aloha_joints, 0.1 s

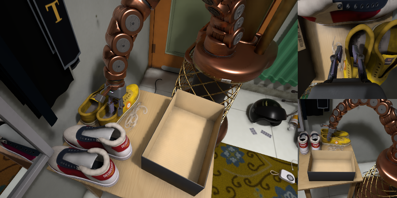R joints 17 16 7 21 2 12 -42, 636 -217 95, 24 9 -97, 23 -97 -4, 30. Torso joints 516. Camera 903 124 677, -53 -35 -77, -58 81 3
[0.294, 0.280, 0.116, 0.370, 0.041, 0.207, -0.740, 0.31, 0.516]

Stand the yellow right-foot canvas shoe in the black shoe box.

[0.280, 0.297, 0.123, 0.366, 0.043, 0.193, -0.749, 0.31, 0.516]
